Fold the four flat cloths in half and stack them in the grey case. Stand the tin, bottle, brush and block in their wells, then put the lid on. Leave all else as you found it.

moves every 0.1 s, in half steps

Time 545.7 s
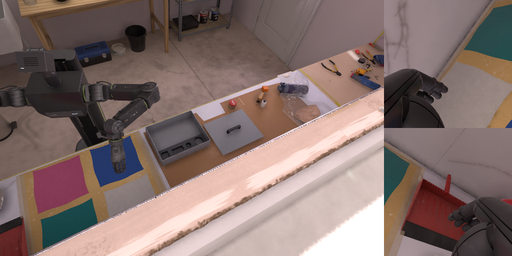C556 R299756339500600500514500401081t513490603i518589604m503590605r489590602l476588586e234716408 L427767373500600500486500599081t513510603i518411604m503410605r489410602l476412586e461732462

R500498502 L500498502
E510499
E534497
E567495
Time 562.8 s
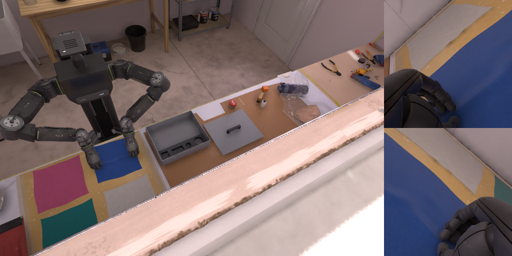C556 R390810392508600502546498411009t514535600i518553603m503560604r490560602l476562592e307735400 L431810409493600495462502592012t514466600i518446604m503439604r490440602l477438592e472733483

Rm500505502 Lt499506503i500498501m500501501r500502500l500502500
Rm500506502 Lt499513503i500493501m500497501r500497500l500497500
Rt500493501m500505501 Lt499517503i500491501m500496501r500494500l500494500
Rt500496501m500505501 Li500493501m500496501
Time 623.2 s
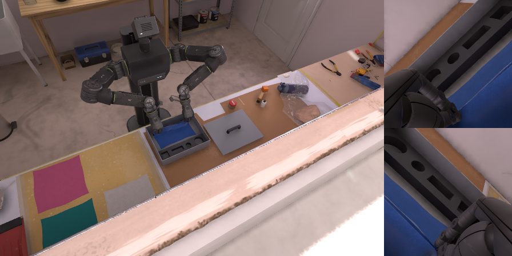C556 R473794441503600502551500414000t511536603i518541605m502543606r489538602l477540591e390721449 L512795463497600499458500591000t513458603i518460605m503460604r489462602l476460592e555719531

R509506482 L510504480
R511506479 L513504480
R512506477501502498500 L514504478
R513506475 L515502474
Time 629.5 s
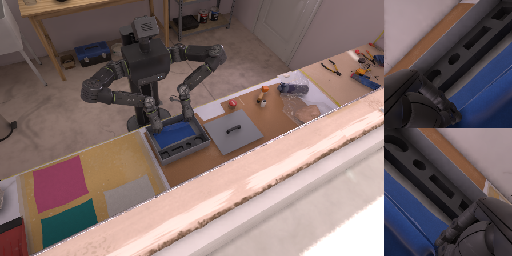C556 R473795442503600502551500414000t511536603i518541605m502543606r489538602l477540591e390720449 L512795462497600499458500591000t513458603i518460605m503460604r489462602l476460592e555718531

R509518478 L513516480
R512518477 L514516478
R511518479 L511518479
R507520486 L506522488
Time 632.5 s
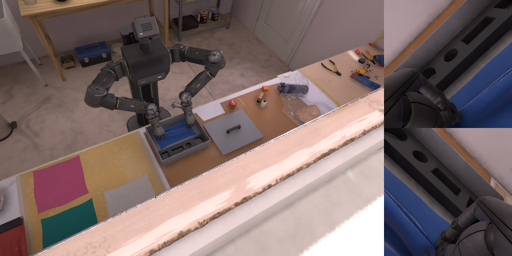C556 R475803437503600502551500414000t511536603i518541605m502543606r489538602l477540591e394726446 L515802456497600499458500591000t513458603i518460605m503460604r489462602l476460592e555724527

R505506487 L509506487
R502510492 L506510492
R501512498 L502514496e496506491
R498514504e505506498 L499518502e497506492
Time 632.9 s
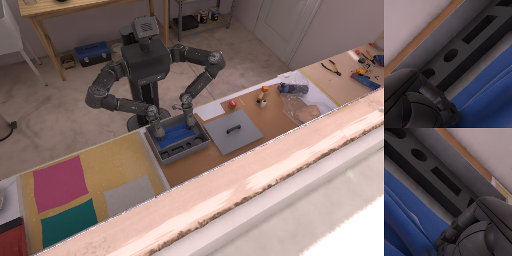C556 R476805435503600502551500414000t511536603i518541605m502543606r489538602l477540591e395727446 L516804454497600499458500591000t513458603i518460605m503460604r489462602l476460592e554725526

R497512505e505504498 L499516506
R495510504e505506498 L498514508
R495508504e501504498 L498510508
hold
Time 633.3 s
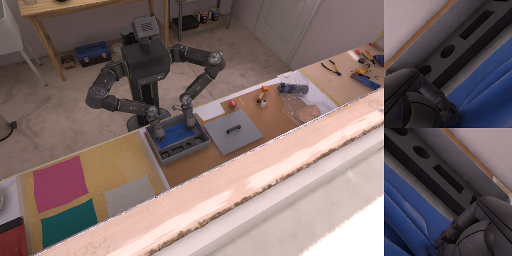C556 R476806435503600502551500414000t511536603i518541605m502543606r489538602l477540591e395728446 L516806455497600499458500591000t513458603i518460605m503460604r489462602l476460592e554726525

L498502504
hold
hold
R497502501500502500500t507531480i497480489m502489494r500502500l499502501 L499500502t505471480i497518490m501508495r500498500l500498500
R498500499t504513493i499496497m501501498r499512501l498508502 L500498500t502490494i499503498m500496500r500493500l498490501
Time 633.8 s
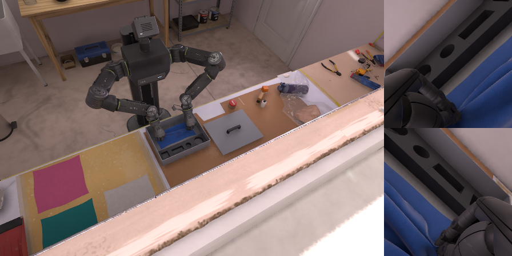C556 R476806435503600502551500414000t511536603i518541605m503543606r489538602l477540592e395728446 L516807455497600499458500591000t513458602i518460605m504460604r489461602l477460592e554726525

R502500496t502489500i500515501m500510498r499520501l499520501 L502498496t500516502i501486501m500483501r498480501l499481501
R503498495t502479502i500516500m499515500r500521500l500521500 L503496495t499527503i499479501m499479501r499479500l500481500
R503496495t502476502i499519499m500515500r501513499l501513499 L503496495t499531502i498480499m500481500r501485500
R503496495t500487501i499511499m500511500r501507499l501506499 L501496494t500517500i498488499m500491500r501493499l501493499
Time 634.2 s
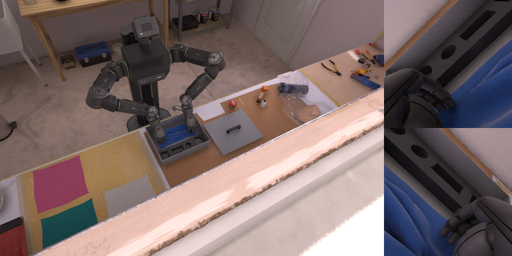C556 R476806434503600502551500414030t513517604i518561605m503559605r489561602l476562592e395728446 L516806454497600499458500591033t512483604i518439605m503437605r489439603l476439592e554726525

R503496495i499505500m500505500l501503499 L501496494t500504499i499496499m500498500l501496499
R503496495 L503496495t500499500
R504496493 L504496493i500501500
R504496493t500501500i500499500 L504494493
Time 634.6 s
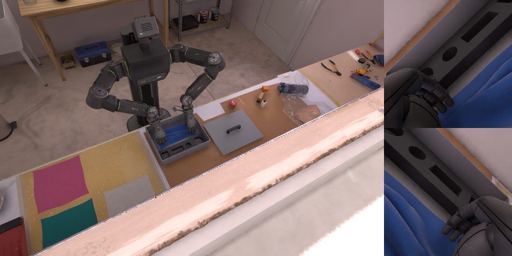C556 R477806433503600502551500414035t513515604i517563605m503563605r489563602l477564592e396728446 L517806453497600499458500591035t513484604i517437605m503437605r489437602l477436591e554726524

R504494493 L504494493
R503492495 L503492495
R503488495 L503488495
R504482497 L502482496
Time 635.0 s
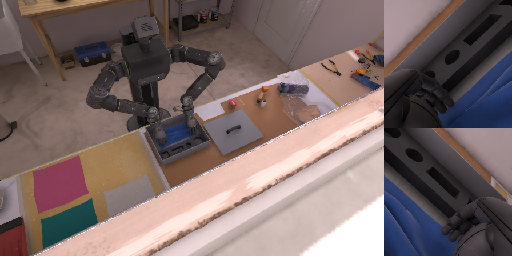C556 R477805432503600502551500414034t513516604i517563605m503563605r489563602l477564592e396727446 L517805451497600499458500591035t513484604i517437605m503437605r489437602l477436591e554726524

R504474497 L504474497
R501468498 L503468499
R500458500e494476508 L500460500
R499452502e493472510 L499452502
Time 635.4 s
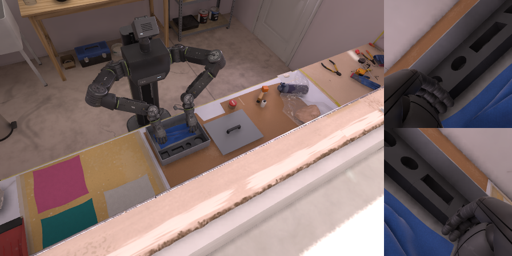C556 R478800431503600502551500414034t513516604i517563605m503563605r489563602l477564592e395725447 L518800451497600499458500591035t513484604i517437605m503437605r489437602l477436591e554723526

R499448502e492470512 L499448502
R499450502e490474511 L499448502e495470513
R499456502e493478510 L499456502e495476511
R499466502e495484506 L499468502e496482507
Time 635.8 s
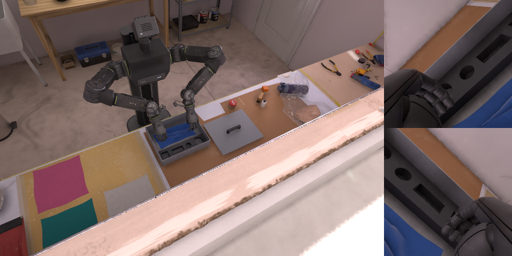C556 R478792431503600502551500414034t513516604i517562605m503563605r489563602l477564592e394720448 L518792451497600498458500591035t513484604i517437605m503437605r489437602l477436591e553719528

Re498492504 L499482502
L499490502
hold
hold
hold
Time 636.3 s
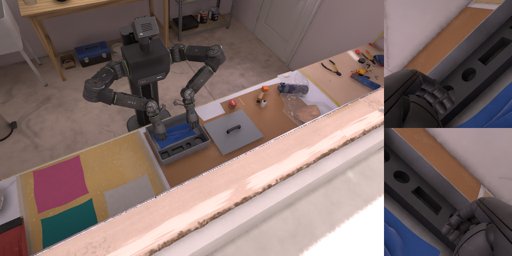C556 R478790431503600502551500414034t513516604i517562605m503563605r489563602l477564592e393719449 L518790451497600499458500591035t513484604i517437605m503437605r489437602l477436591e553717529

R499502506499502497500 L499502502
R498506508499504497500r500499500 L498508504
R497512514498506499500 L497516505499502502500
R496518516498508499500l500499500 L497522505497504501500
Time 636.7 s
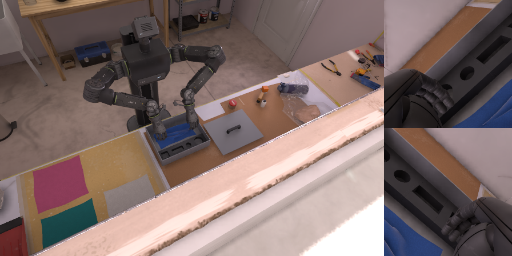C556 R478791432504600501549499413034t513516604i517562605m503563605r489563602l477564592e393720449 L518791451497600499458500591035t513484604i517437605m503437605r489437602l477436591e553718529

R496524521498510499500t500505500i500497500m500498500 L499526506
R496526521498510499500t500501500i500498500r500499500l500499500 L498530508498504499500
R496528521498508499500t500507499i500496499m500497499 L498530508
R497528519498508499500t500499500i500499500m500499500l500499500 L497530505498502499500
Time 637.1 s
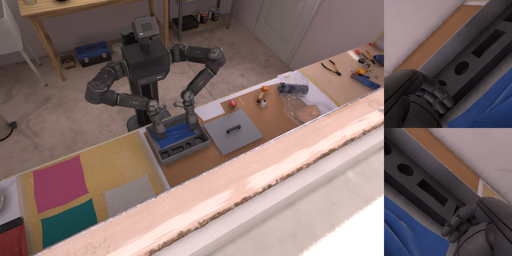C556 R477796435505600500544498410026t513521604i517559605m503560605r489562602l477563592e395721448 L517796452497600498461501592035t513484604i517437605m503437605r489437602l477436591e554721528

R496530516i500501500 L497532505e499514488
R498532513500504500500 L497532505
R497532510e516514495 L497532505
R497532510 L497532505
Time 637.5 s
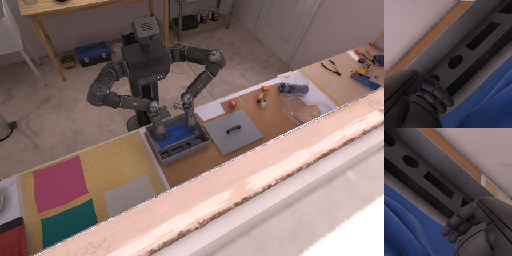C556 R477801437504600500542498409030t513518604i517561605m503560605r489562602l477563592e397724447 L517802452497600497461502592035t513484604i517437605m503437605r489437602l477436591e554723527

R496532507 L498530504
R496528507 L498526504
R497524505 L498522504
R498518504 L498518504e505522496
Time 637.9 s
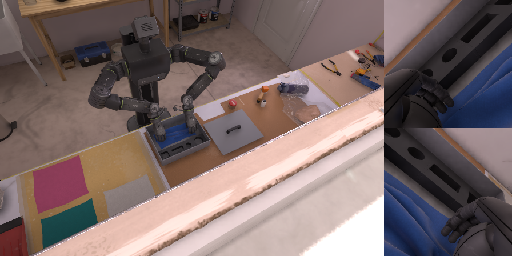C556 R477806438504600500542498409030t513518604i517561605m503560605r489562602l477563592e399726446 L517806453497600497461501592035t513484604i517437605m503437605r489437602l477436591e555726525

L499510502e505518498
R499506502
hold
R499500502
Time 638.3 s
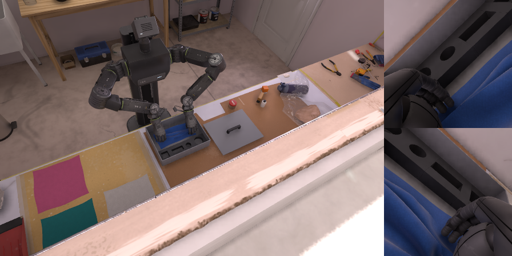C556 R477807438504600500542498409030t513518604i517561605m503560605r489562602l477563592e399728446 L517807453497600497461502592035t513484604i517437605m503437605r489437602l477436591e555729525

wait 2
Rt500504500i500496500m500495500r500495500l500495500 Lt500496500i500504500m500505500r500505500l500506500
hold
Rt500504500i500496500m500495500r500495500l500495500 Lt500496500m500505500r500505500l500506500
Rt500503500i500496500m500495500r500495500l500495500 Lt500496500i500503500m500505500r500505500l500505500
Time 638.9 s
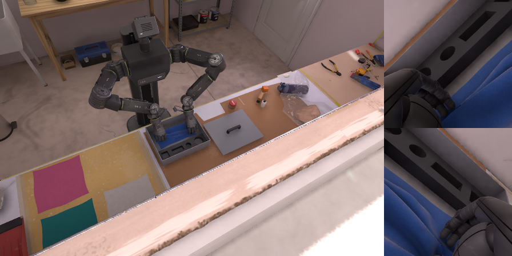C556 R477807438504600500542498409021t513522604i517556605m503555605r489556602l477557592e399728446 L517807453497600497461502592026t513480604i517441605m503443605r489443602l476442591e555729525

Rt500503500i500496500m500495500r500495500l500495500 Li500503500m500505500r500505500l500505500
Rt500503500i500496500m500495500r500495500l500495500 Lt500497500i500503500m500505500r500505500l501505500
Rt500503500i500496500m500495500r500495500l500495500 Lt500496500i500503500m500505500r500505500l501505500
Rt500504500i500496500m500495500r500495500l500495500 Lt500496500i500503500m500505500r500505500l500504500
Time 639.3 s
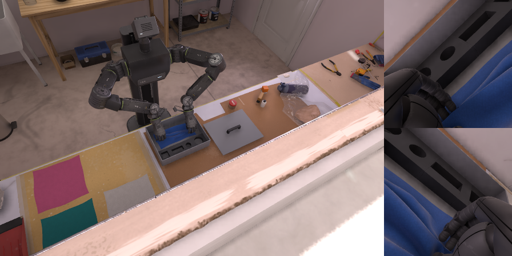C556 R477807438504600500542498409012t513526604i517551605m503548606r489550602l476551592e399728446 L517807453497600497461502592017t513476604i517445605m503449605r489449602l477449591e555729525

Ri500496500m500494500r500494500l501495500 Lt500496500i501503500m500505500r500505500l500504500
Rt499504500i500495500m500494500r500494500l501495500 Lt500496500i501503500m500505500r500505500l500504500
Rt499504500i500495500m500494499r500494500l500495500 Lt500496500i500503500m500505500r500505500l500504500
Rt500504500i500495500m500494499r500494500l500495500 Lt500496500i500504500m500505500r500506500l500504500
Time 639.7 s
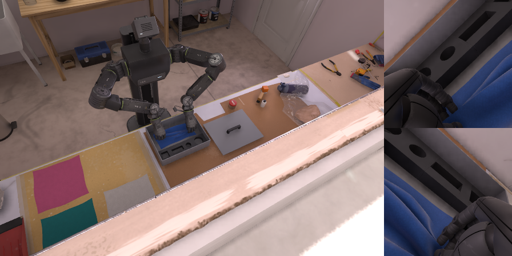C556 R477807438504600500542498409002t512530604i517546605m503542605r489543603l477545592e399728446 L517807453497600497461502592008t513472604i518448605m503454605r489455602l477453591e555729525

Rt500504500i500495500m500496500r500495500l500495500 Lt500496500m500505500r500506500l500504500
Rt500505500i500495499 Lt500496500i500504500m500505500r501505500l500505500
Rt500507499i500494498 Lt500496500i500504500m500505500l500505500
Rt500506499i500496499 Lt500495500i500504500
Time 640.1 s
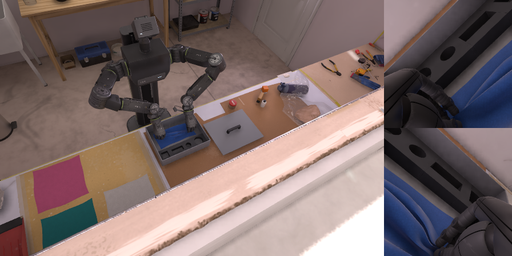C556 R477807438504600500542498409000t512530606i518543606m503541607r489538603l477540592e399727446 L517807453497600497461502592001t513469605i518452605m503459606r490461602l476459592e555729525

Rt502519493i499490496m501493496 Lt500493500i500505500
Rt504533482i498482491m502489493 Lt500492500i500506500
Rt507543472i497476487m502486491 Lt500497499i500507499
Lt500493498i499505499
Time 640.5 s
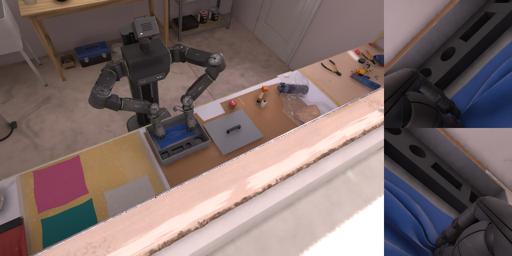C556 R477807438504600500542498409000t513531605i518543606m503540606r489538603l477540592e399727446 L517807453497600497461502592000t513469606i519454607m503459607r490462602l477461592e555728525

Lt502475491i498514495m501508495
Lt504460481i497520491m502512493
Rt505534476 Lt506452471i497526486m503515491
hold
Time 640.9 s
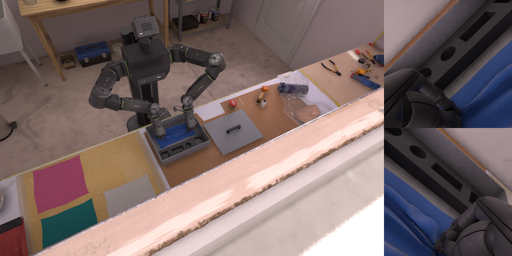C556 R477807438505600500542498409000t513540602i518539604m503541607r489538603l477540592e399727446 L517807453497600497461502592000t514464606i519454607m503463605r490462602l477461592e555728525

Rm502485491 Lm502510493
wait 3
R498496499 L499496502
R498490499 L496490503
R498482499 L496482503
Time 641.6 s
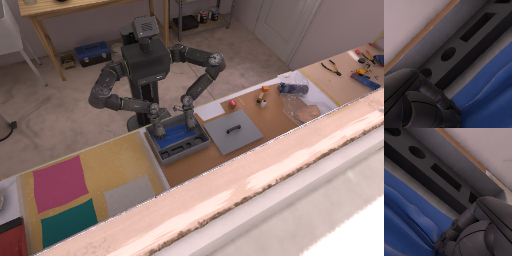C556 R477806438504600500542498409000t512540602i518539604m503541607r489538603l477540592e399727446 L517806453497600497461501592000t515464605i519453607m503464604r490462602l477461592e555728525

R498476499 L497474505500502500500
R497470501 L496468507
R497466501e494478508 L495466509
R498466499 L495464506
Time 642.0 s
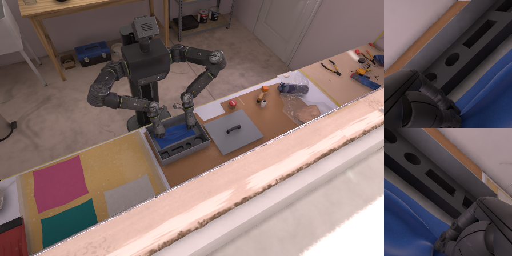C556 R477802438505600500542498409000t512541602i518539604m503542607r489538603l477540592e397725446 L517802453497600497461501592000t515464605i519453607m503464604r490462602l477461592e556726527

R498468499 L495466506501500498500
R498468499 L496466507
R498468499 L496468507
R498472499 L497472505
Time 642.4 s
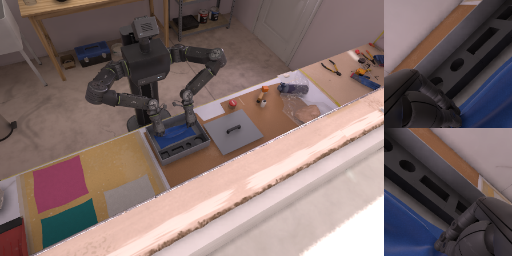C556 R476796437504600500542498409000t512541602i518539604m503542607r489538603l477540592e396722448 L516796454498600497461501592000t515463605i519453607m503464604r490462602l477461592e555723529

R497478501 L498476504
hold
hold
hold
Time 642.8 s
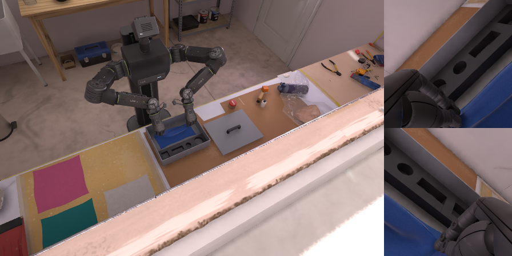C556 R476794437504600500542498409000t512541602i518538604m503542607r489538603l477540592e395720448 L516794455497600497461501592000t515463605i519453607m503464604r490462602l477461592e555721530

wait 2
R499498502
hold
R500494500 L499494502
R501488498499498502500 L499488502e496490500
R502476496499496502500 L500476500498500499500e495484504
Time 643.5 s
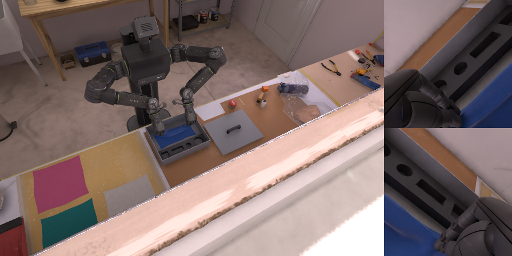C556 R476793437504600500542498409000t512541602i518538604m503542607r489538603l477540592e395720448 L516793454497600498461501592000t515463605i519453607m503464604r490462602l477461592e555721530

R504464497500494500500 L503464499e497480510
R505454496500492500500 L503452499498498499500e496476512
R505444494500492500500 L503444499500496500500e495474513
R505438494500492500500 L503436499e495472515
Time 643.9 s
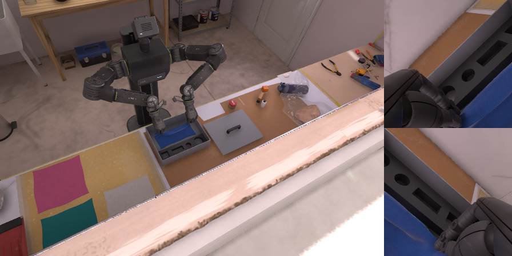C556 R477786436504600500546498411000t512541602i518538604m503542607r489538603l477540592e393717450 L516785454498600497460502592000t515463605i519453607m503464604r490462602l477461592e555717532

R505432494500492500500 L503434499500496500500e494472517
R505432496500492500500 L503432499e493470519
R505430496500492500500 L504432502
R504430497 L504432502
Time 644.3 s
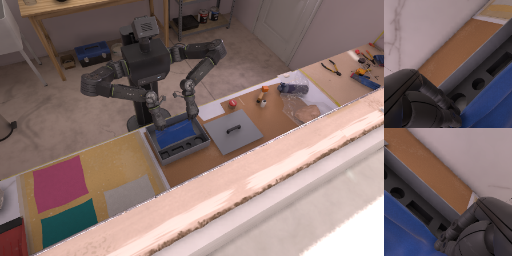C556 R478774434504600500550498413000t512541602i518539604m503542607r489538603l477540592e391713452 L517774454498600497459502591000t515463605i519453607m503464604r490462602l477461592e553712535

R503432499e496472516 L503430504
R504432502 L503430504
R502432505 L502432505
R502430505 L501432507
